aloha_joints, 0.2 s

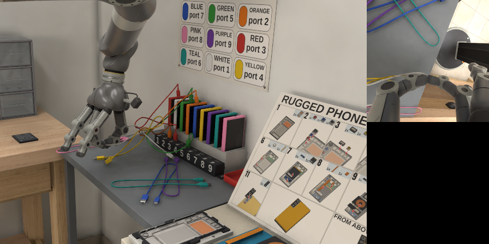R joints 56 83 66 108 124 -86 75, 503 -47 76, -21 1 -98, -98 5 21, 0, tips 0 -12 159, 30 103 172, 0 7 161, -30 103 173. Torso joints 917. Base. Camera -263 -810 473, 80 53 -29, 56 -83 4
[0.983, 1.451, 1.152, 1.891, 2.168, -1.502, 1.313, 0.00, 0.000, -0.012, 0.159, 0.030, 0.103, 0.172, 0.000, 0.007, 0.161, -0.030, 0.103, 0.173, 0.917, 0.000, 0.000, 0.000]

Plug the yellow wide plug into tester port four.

[1.010, 1.463, 1.161, 1.886, 2.161, -1.534, 1.253, 0.00, 0.000, -0.008, 0.156, 0.030, 0.103, 0.172, 0.000, 0.001, 0.158, -0.030, 0.103, 0.173, 0.916, 0.000, 0.000, 0.000]
